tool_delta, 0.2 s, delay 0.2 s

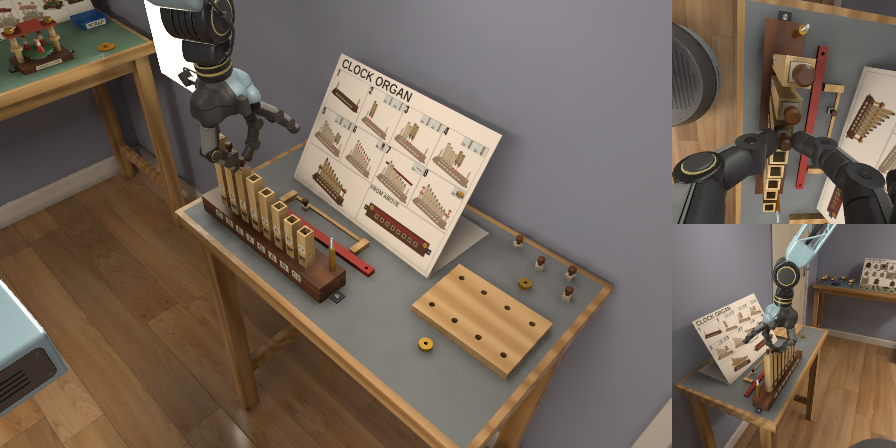R -182 595 826, 8 99 8, 66 -12 74, 10, tips 0 -17 176, 30 116 164, 0 17 178, -30 116 164. Camera 796, 0 68 73, 100 0 0

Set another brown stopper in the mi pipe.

R500500500500500500499t500499500i500500500m500500501r500500500
